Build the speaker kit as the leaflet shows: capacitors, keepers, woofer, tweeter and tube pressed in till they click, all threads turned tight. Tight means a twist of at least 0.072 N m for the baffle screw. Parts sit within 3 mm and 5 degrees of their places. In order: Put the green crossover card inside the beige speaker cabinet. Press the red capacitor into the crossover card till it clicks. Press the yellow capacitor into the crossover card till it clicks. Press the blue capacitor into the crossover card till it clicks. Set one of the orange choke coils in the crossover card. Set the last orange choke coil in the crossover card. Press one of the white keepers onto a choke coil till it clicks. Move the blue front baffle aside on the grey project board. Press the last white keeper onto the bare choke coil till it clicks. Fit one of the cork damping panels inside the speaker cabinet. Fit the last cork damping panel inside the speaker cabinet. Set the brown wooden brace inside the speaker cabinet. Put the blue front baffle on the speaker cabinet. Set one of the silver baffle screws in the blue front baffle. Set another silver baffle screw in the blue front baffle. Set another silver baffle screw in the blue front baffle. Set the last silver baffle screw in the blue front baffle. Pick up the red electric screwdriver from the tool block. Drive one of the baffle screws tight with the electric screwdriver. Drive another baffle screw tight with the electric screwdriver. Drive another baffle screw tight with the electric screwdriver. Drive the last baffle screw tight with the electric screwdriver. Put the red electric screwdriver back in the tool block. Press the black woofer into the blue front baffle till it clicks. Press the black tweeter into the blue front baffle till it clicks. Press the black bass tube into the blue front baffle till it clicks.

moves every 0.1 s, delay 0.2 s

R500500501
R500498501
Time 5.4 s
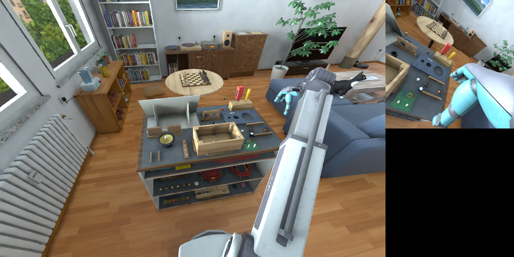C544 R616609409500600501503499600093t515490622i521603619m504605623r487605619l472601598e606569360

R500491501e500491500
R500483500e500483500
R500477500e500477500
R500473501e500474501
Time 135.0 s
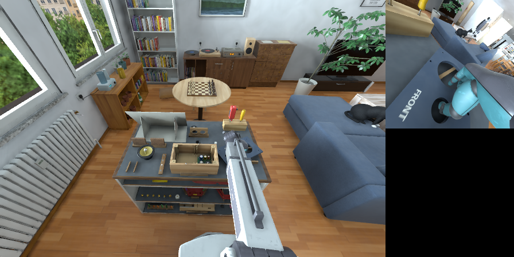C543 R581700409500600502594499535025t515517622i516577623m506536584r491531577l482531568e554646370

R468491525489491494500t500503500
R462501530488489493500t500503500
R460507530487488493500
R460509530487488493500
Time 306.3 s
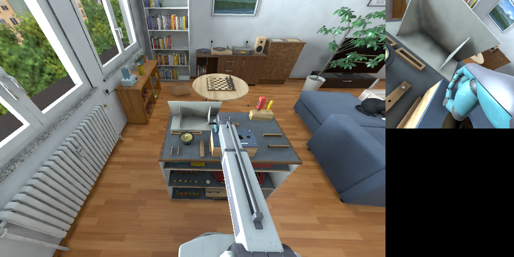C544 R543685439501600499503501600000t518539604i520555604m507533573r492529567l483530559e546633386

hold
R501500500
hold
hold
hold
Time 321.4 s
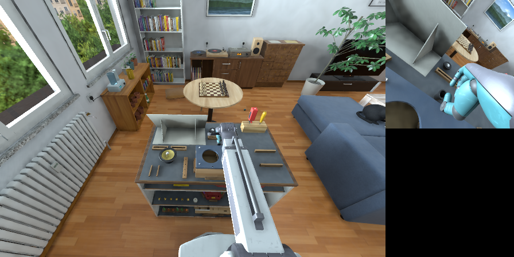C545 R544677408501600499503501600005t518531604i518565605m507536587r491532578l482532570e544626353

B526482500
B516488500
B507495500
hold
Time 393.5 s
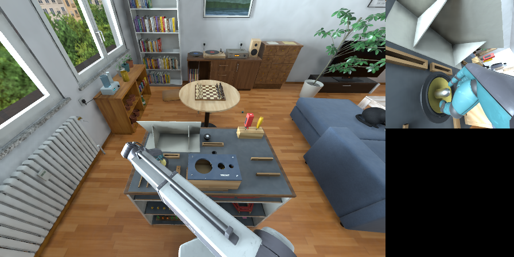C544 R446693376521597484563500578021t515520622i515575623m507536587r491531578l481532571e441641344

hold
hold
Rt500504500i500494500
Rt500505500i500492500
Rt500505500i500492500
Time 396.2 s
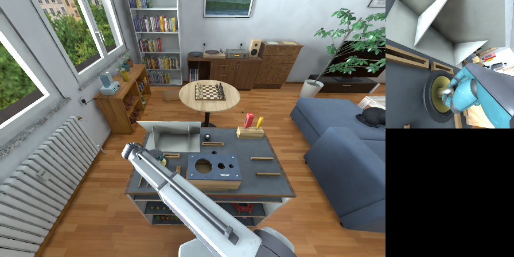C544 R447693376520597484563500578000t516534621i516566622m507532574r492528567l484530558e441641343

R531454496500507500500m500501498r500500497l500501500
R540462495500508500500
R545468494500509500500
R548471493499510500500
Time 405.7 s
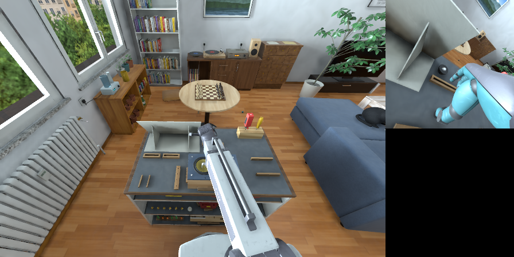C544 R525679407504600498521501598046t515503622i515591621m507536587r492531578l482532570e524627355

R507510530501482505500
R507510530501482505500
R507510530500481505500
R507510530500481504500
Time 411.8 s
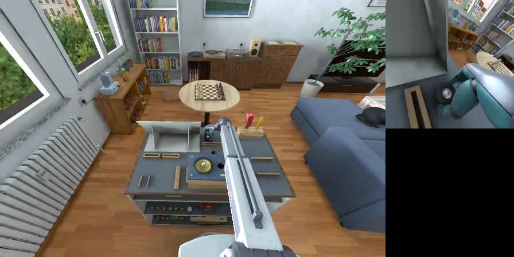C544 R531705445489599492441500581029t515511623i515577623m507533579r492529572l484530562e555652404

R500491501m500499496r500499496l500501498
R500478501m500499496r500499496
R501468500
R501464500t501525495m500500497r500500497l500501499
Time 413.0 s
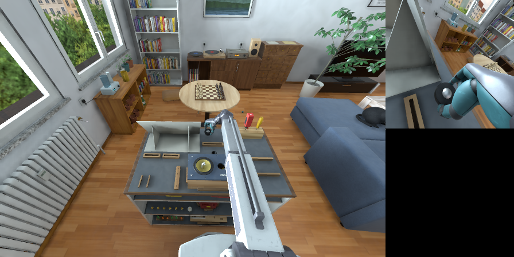C544 R531691445489599492441500581029t515511623i515577623m507532570r492529564l483531556e555639404

B454501500
B448501499
B450501499
B458501500
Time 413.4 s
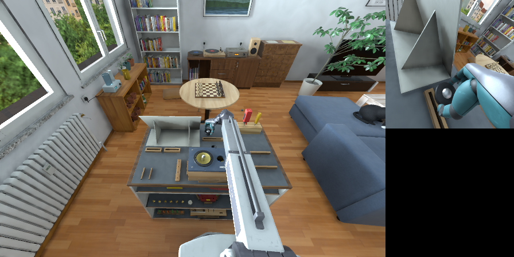C543 R530690444489599492441500581029t515511623i515577623m507532570r492529564l483531556e553638405

B472501500
hold
hold
hold
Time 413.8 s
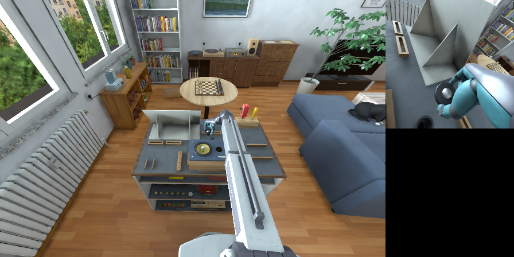C543 R529691448489599492441500580029t515511623i515577623m507532570r492529564l483531556e553640408

hold
R501496497
R503488490
R506477481
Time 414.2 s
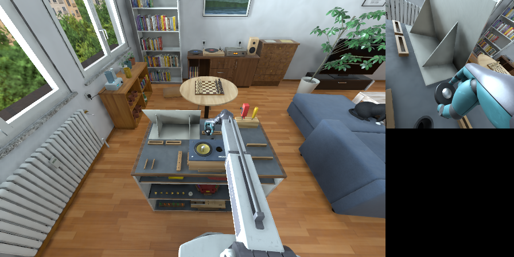C543 R529691447489599492441500580029t515511623i515577623m507532570r492529564l483531556e553640406

R508468472
R510464465
R511464461
R511468459
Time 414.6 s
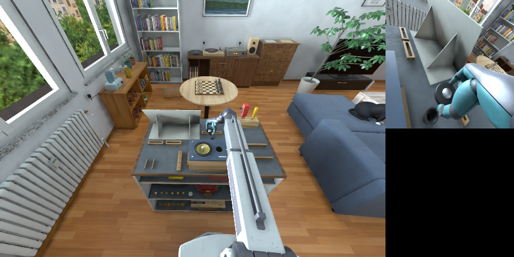C543 R532681438489599492441500581029t515511623i515577623m507532570r492529564l483531556e555632398

R512474456
R513479452499500501500
R514486450
R514493450
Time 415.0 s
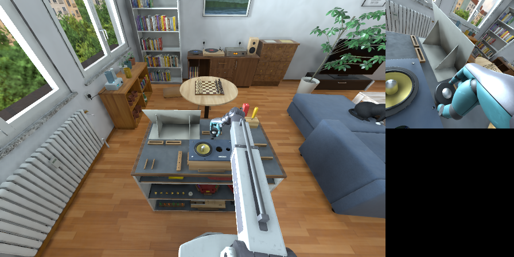C543 R537668419489599493441499581029t515511623i515577623m507532570r492529564l483531556e558621380

R513503454
R510512461
R506519477
R503521491
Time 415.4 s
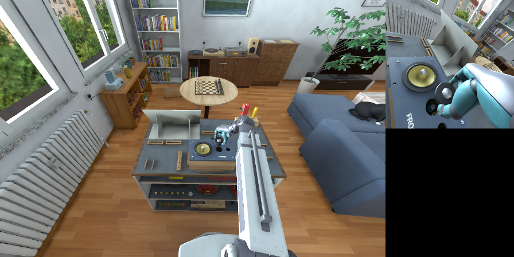C543 R541666401488599493441499581029t515511623i515577623m507532570r492529564l483531556e563618360

R502514499
hold
hold
hold
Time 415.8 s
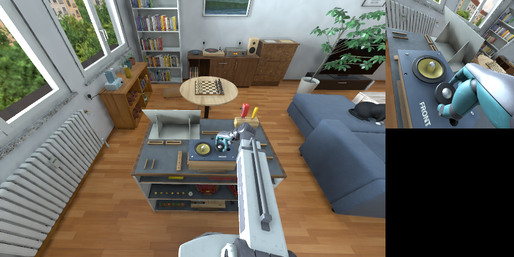C543 R543674395488599492441499581029t515511623i515577623m507532570r492529564l483531556e564624354

hold
R500500501
hold
Rt499525494
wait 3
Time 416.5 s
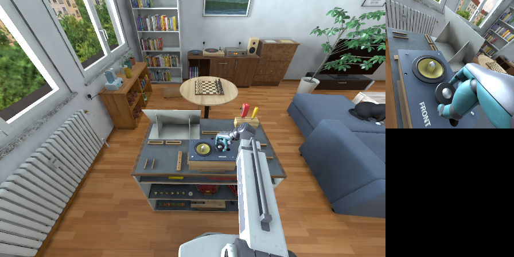C543 R543674395488599492441500581029t514511623i515577623m507532570r492529564l483531556e564624354

hold
hold
R501500503t502525495
R502500506
R502499507
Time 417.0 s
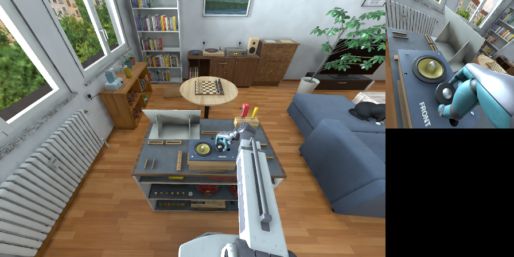C543 R543674395488599492441500581029t513511623i515577623m507532570r492529564l483531556e564624354

R502499506
R501500504
R501500502
hold
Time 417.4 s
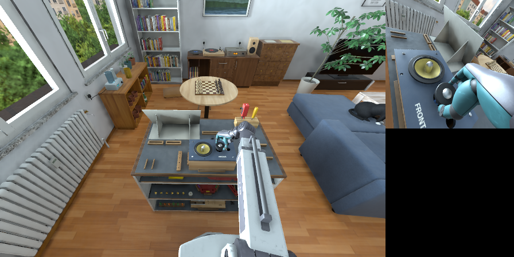C543 R544674397488599492441500581029t513511623i515577623m507532570r492529564l483531556e564624356

Rt503525494
hold
hold
hold
hold
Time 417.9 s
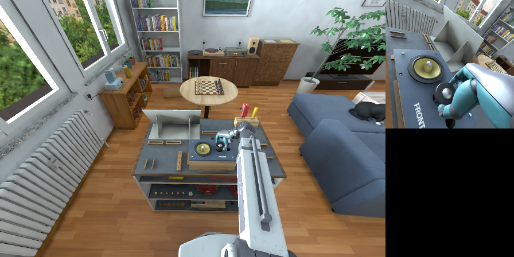C543 R544674397488599492441500581029t515511623i515577623m507532570r492529564l483531556e564624356

R500501501
R500503501
R500505500
R500505500
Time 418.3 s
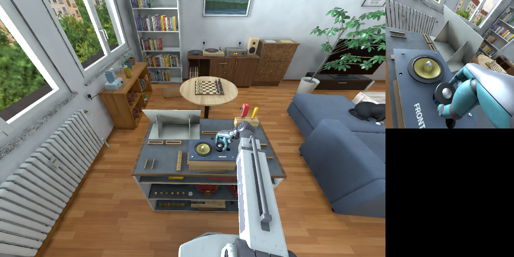C543 R544674398488599492441500581029t515511623i515577623m507532570r492529564l483531556e564625357

R500504501
R501504501
R501505501
R500500501
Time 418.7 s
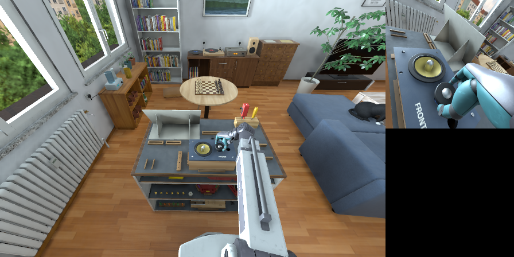C543 R543676397488599492441500581029t516511623i515577623m507532570r492529564l483531556e564626357

R501498502
Rt499525494
hold
hold
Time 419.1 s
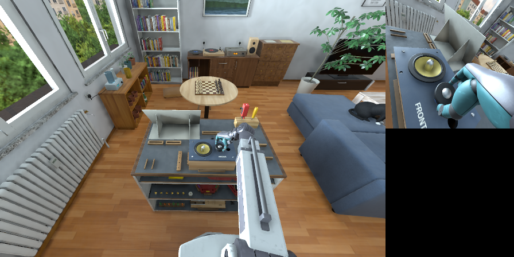C543 R543676397488599492441500581029t516511623i515577623m507532570r492529564l483531556e564626356

hold
hold
R500501501
R500504501
R501506501
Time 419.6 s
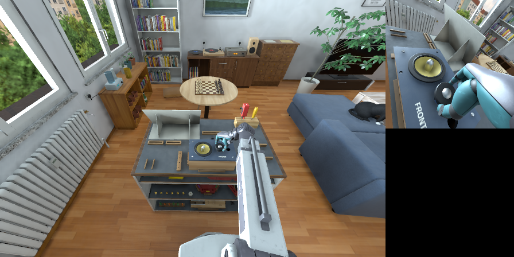C543 R543676397488599492441500581029t516511623i515577623m507532570r492529564l483531556e564626357

R501506501
R500505501
R500505501
R500505501t499525494i504470494
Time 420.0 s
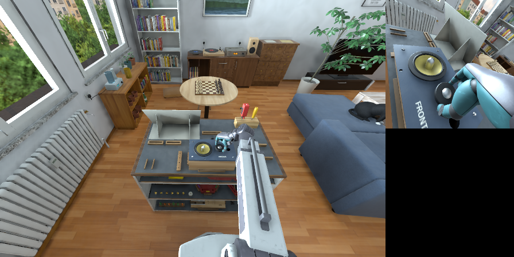C543 R543679397488599492441500581029t516511623i515577623m507532570r492529564l483531556e564628357

R500505501
R500500501
hold
R501500501
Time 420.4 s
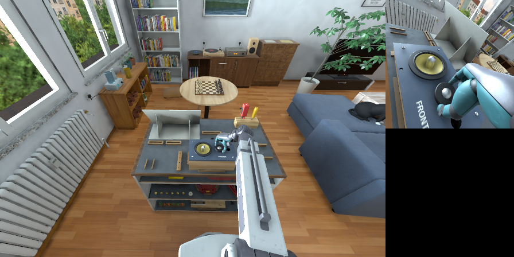C543 R543680397488599491441500581029t515511623i516577623m507532570r492529564l483531556e564630357

hold
hold
hold
R501499501t500523495i502473495
Rt500510499i501488499
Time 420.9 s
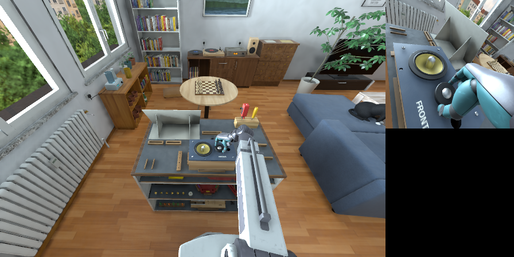C543 R543680397488599492441500581029t515511623i516577623m507532570r492529564l483531556e564629357

R500499501t500499500i501500500r501500500
R500498501i500501500r500500501
Rr499500500
R501498501t500500499i500501500r499500500
Rt500499500i500501500
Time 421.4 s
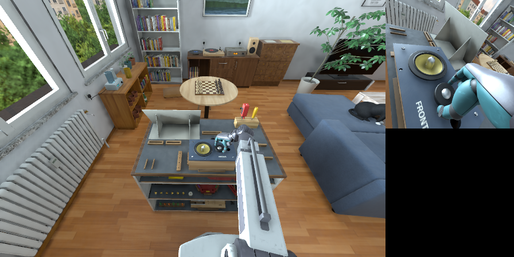C543 R543679397488599492441500581032t515509623i516579623m507532570r493529565l483531557e564629356

Rt500495500i500507500m500500503r500500502l500500502
Rt500493499i499510499m500502508r500500503l500500508
Ri499510499m500502511r499501509l500500506
Rt500498499m500502511l500501508
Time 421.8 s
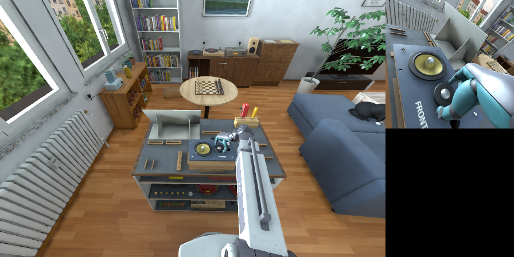C543 R543679397488599492441500581037t515506623i516583623m507532572r492529566l483531558e564629357

R500499500499500500500m499502508l500501505
R501495500498500499500m499502505r500501503l499501504
R501492500497500497500i500501500r500501503l500501502
R501491499496499497500l500501502
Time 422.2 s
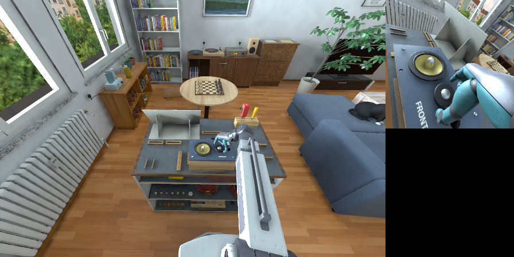C543 R543678397488599491441500581046t515502622i515591622m506535585r491530575l482532566e564628357

R501492499496499498500r500501502l500500503
Rm500500501l500500503
R500499501l500500501
Rl500500501
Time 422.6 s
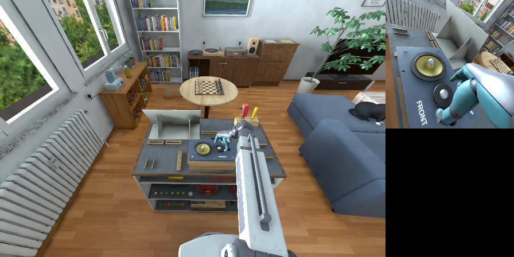C543 R544675397492599486440506580047t515502622i515592622m506536586r491531577l482532568e563624358

hold
Rt501502500i500498500
Rt501505500i500494501
Rt500508500i500491501
Rt500510501i500491501
Rt500509500i500491500
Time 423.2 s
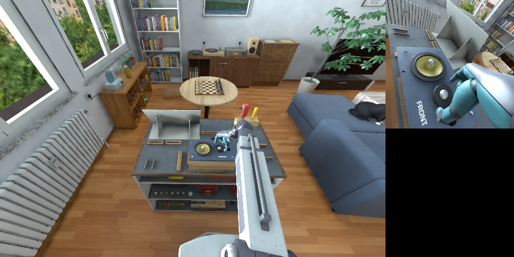C543 R544675397492599486440507580042t515505622i515588622m506536587r491531578l482532570e563624359

Ri500493500
Rt500505500i500495500
Rt500505500i500494500
Rt500506500
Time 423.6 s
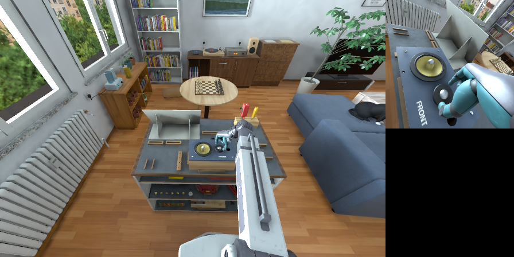C543 R544675397492599486440507580026t515516622i516577623m506536587r491531578l482532570e563624359

Rt500503499i500493499m500500499r500500499l501500500
Rt500496500i499501500m500501500r499500500l501500501
Rt499498500i499500500r499500500
Rt500502500m500500501r500500499
Rt501513498i501490499m500499499l501500499
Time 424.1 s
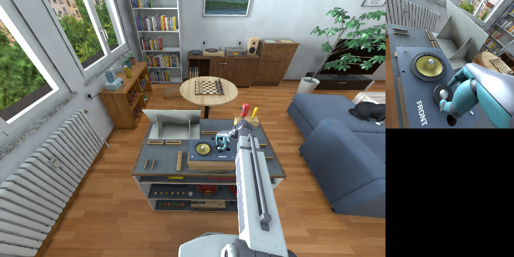C543 R544675397492599486440507580021t515519622i515572623m506536586r491531578l482532570e563624359

Rt500501500i500502500m500499500r500500499l500501500
Rt500500501i500502500
Rm500501501
Rl501500501
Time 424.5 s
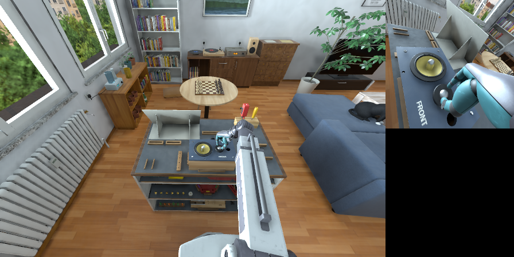C543 R544675397492599486440507580014t515524621i515570623m506536587r491531578l482532570e563624359

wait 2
R501501500
R501503500
R500505501
R500506501
R500505501
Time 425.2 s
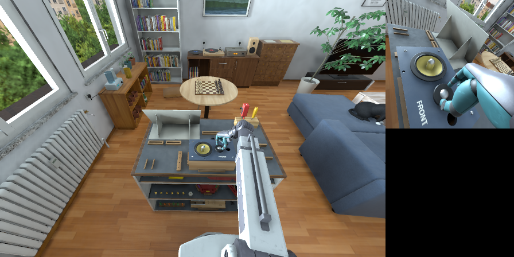C543 R544675396492599486440507580017t515523622i515572623m506537587r491532578l482532571e563624359

R501505500
R501506500
R501508500t500503499
R501510501t501509498i501494500m500499497r500499497l501500498
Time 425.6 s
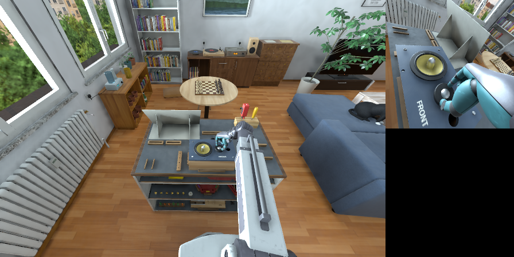C543 R544677397492599486440506580017t515523622i515572623m506537587r491532578l482532571e563626359

R501512501t501516496i501487498m500498496r500499496l502499496
R501501501500500500500t500497500i500502500m500499500r501500500l500500501
R501501500498500499500i499503500m500501502r500500501
R501501500498500499500t499490502i499505501m500501502l500501502
